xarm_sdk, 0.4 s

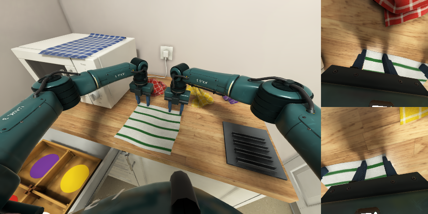R 558 -2 165, 0 0 -100, -18 -98 0, 46. L 597 176 164, 0 1 -100, -19 -98 -1, 46. Base. Head 8 42. Camera 111 12 586, 74 10 -67, 14 -99 0
right.set_servo_cartesian([557.6, -2.1, 164.6, -179.9, 0.0, -10.4])
right.set_gripper_position(354)
left.set_servo_cartesian([597.4, 176.0, 163.6, -179.6, -0.1, -10.7])
left.set_gripper_position(358)
base.move(0.0, 0.0, 0.0)
head.move(8.1, 42.1)

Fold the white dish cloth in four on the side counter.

right.set_servo_cartesian([557.4, -2.0, 158.6, -179.9, -0.1, -10.4])
right.set_gripper_position(315)
left.set_servo_cartesian([596.5, 175.6, 159.5, -179.3, 0.0, -10.7])
left.set_gripper_position(311)
base.move(0.0, -0.1, 0.0)
head.move(8.2, 42.0)
